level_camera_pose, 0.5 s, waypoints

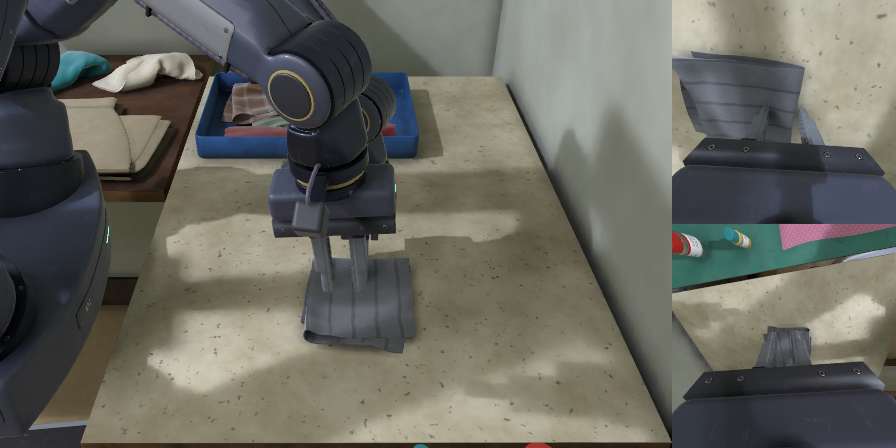R 8 450 527, 10 99 5, -99 10 7, 20. L 33 597 730, 1 100 -7, 6 7 100, 40. Base. Camera 611, 0 59 81, 100 0 0
R502612382510599505401510507020 L508649432501600493506507600040 B500500500

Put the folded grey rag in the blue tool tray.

R502613382 L508650432500600492506508600035
